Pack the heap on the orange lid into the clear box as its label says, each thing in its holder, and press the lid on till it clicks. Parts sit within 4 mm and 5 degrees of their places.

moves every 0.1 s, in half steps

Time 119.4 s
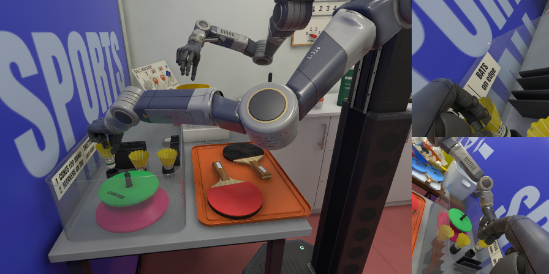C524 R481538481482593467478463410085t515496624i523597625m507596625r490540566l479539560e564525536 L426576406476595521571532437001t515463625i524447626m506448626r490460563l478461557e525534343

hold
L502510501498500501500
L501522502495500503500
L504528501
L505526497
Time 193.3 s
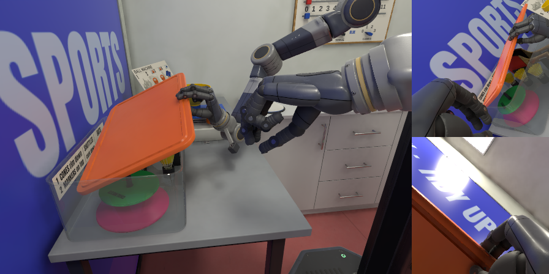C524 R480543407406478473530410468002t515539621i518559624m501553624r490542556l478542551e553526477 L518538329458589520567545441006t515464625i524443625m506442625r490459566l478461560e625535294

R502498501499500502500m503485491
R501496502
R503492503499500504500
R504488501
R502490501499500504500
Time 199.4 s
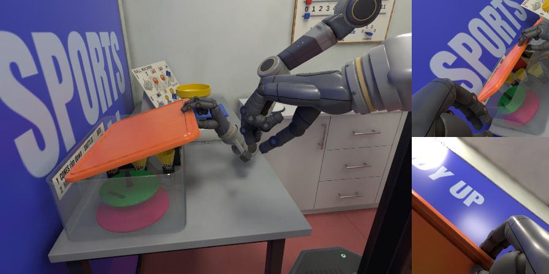C524 R483553407403488480514401492000t515540620i517557623m504554623r490542556l478542551e559537471 L518538329458588520567545441006t515464625i524443625m506442625r490459566l478461560e625535294

R510530503498498477500m501492494
R509530505498498479500t500513494i500495498m501488493
R509528505497500482500m501487494
R505524505498500487500
R503522505499500489500e501500502
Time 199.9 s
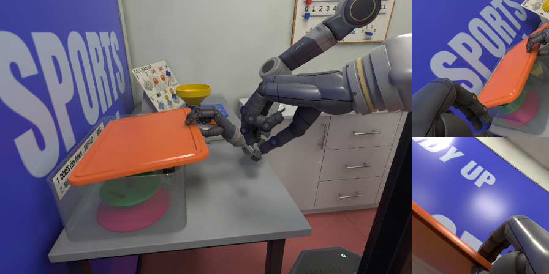C524 R485561407402506479495400494000t514539621i517555622m504553622r490542556l478542551e562538475 L518538329458588520567545441006t515464625i524443625m506442625r490459566l478461560e625535294

R502518507498500491500e499498502
R503512505500500494500
R503506503499500496500m501496500
Ri500497498m501493499
Rm501490498
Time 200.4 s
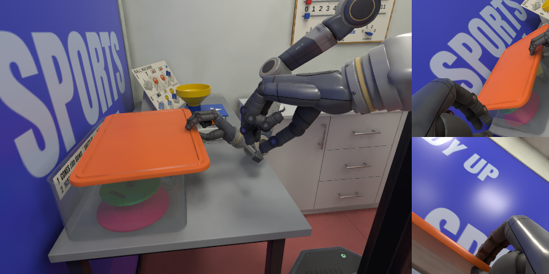C524 R485565408403510479491401494001t514539621i517555621m505554623r490542556l478542551e562538476 L518538329458589520567545441006t515464625i524443625m506442625r490459566l478461560e625535294

Rm500488497
R502500501t500512495m500491497
R502504501t500504499i500499500m500497499
R502506501t501500500i500501501m501501500
R502506501t500499500i500503501m500503500
R501506502t500498499i499504500m500504499
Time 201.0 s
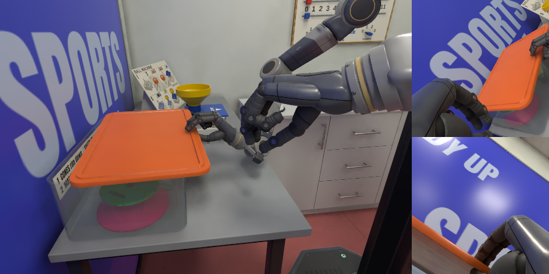C524 R485566407403511479490401494005t514536621i517556622m504555624r490542556l478542551e562539475 L518538329458589520567545441006t515464625i524443625m506442625r490459566l478461560e625535294

R503508503t500498500
R506508502t500497501i500504501m500504500r500500501l500500501
R516506502t500498501m501503500
R530504504
R550502506i500499499
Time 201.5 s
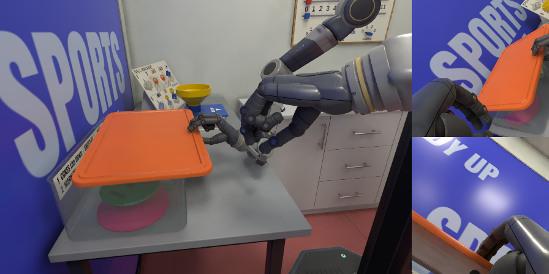C524 R488568408403511479490401494015t514533622i517563623m504563625r490542557l478542552e564540476 L518538329458589520567545441006t515464625i524443625m506442625r490459566l478461560e625535294

R560500507i500498499m500498499
R540498505
R513498504i500497499m500498500
Rt500498500i501500500m500502500r500500502l501499502
Rt501497501i502503501m501503500r500498504l501498503
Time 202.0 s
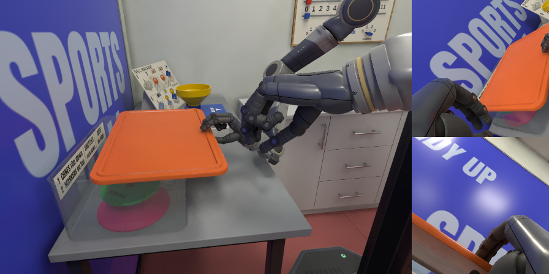C524 R496568409403511479490401494015t514532622i517561623m504562624r490542558l478542552e566541479 L518538329458588520567545441006t515464625i524443625m506442625r490459566l478461560e625535294

R502500501r500498503
Ri502502502m501502501r500500502
Rt501501502i505502502m501498501r500500506l500499505
R501496502m501497501
R501494502t500503501i503497500m501496500
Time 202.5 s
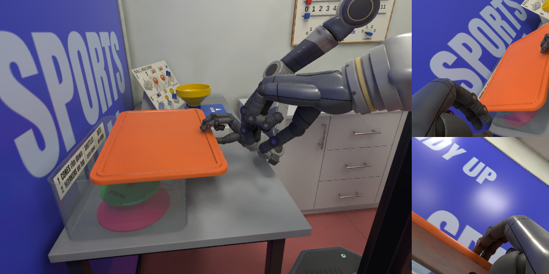C524 R496568408403511479490401494019t515530624i523565625m506564625r490541565l478539559e566541479 L518538329458589520567545441006t515464625i524443625m506442625r490459566l478461560e625535294

Rt500505500i501496500m500495500
R501494502t500505500i500496500m500495500
R502492501t500505500i500496500m500498500
R502492501t500504500i500495500m500501500
R501492502t500501500i500495500
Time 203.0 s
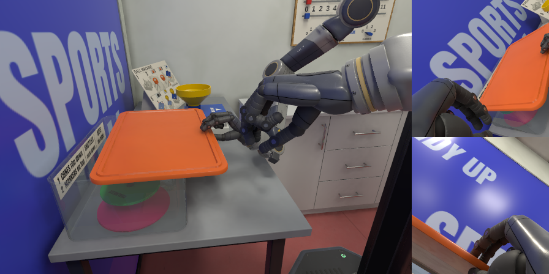C524 R496567408403511479490401494008t515537625i524559625m506559625r490541566l478539560e566541480 L518538329458589520567545441006t515464625i524443625m506442625r490459566l478461560e625535294

R501492502t500499500i500495500
R502492501t502517494i498493497m500491497r500500498l501500499
R504494501t504534483i497486493m499483492r500500497l501500497
Rt506543473i496479489m498479488
Rt505537476r500500497l501500497
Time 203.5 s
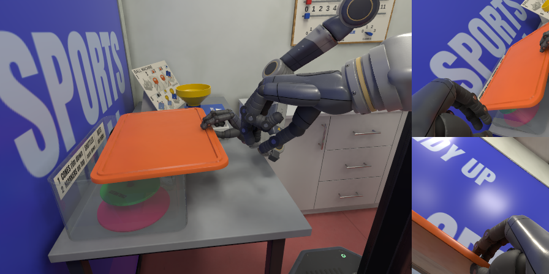C524 R496565408403510479491401494000t516543622i523558625m507557624r490541564l479539557e566540481 L518538329458589520567545441006t515464625i524443625m506442625r490459566l478461560e625535294

Rt505536478i497477489r500500497
Rt505535478r500500497l500500498
R499500502r500500497l500500498
R496502501501502496500
R489502501501504496500r500501497l500501498
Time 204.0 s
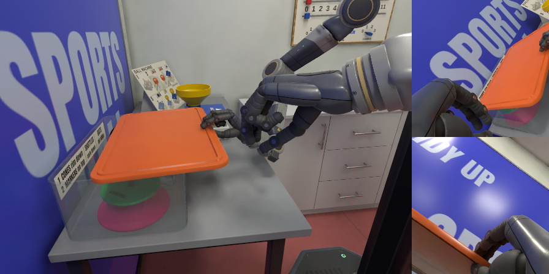C524 R496565408403509479492401494000t515543622i521558625m507557624r490540559l479539554e566540480 L518538329458588520567545441006t515464625i524443625m506442625r490459566l478461560e625535294

R484502499499504496500
R479500500499506496500
R477500500501506496500t505535479m497479488r499501498l500501499
R475502501501506496500
R475500501
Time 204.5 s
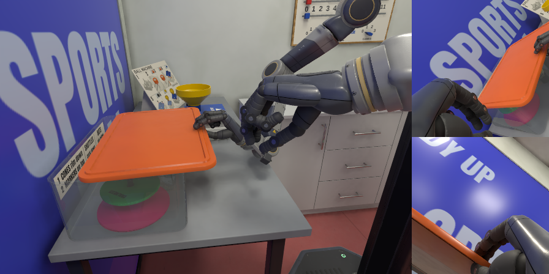C524 R490565408402509483492401494000t515543622i521558625m507557624r490542556l478541552e564541476 L518538329458589520567545441006t515464625i524443625m506442625r490459566l478461560e625535294

R479500500499504496500
R481500501
R485500502
R491500502
R495500503
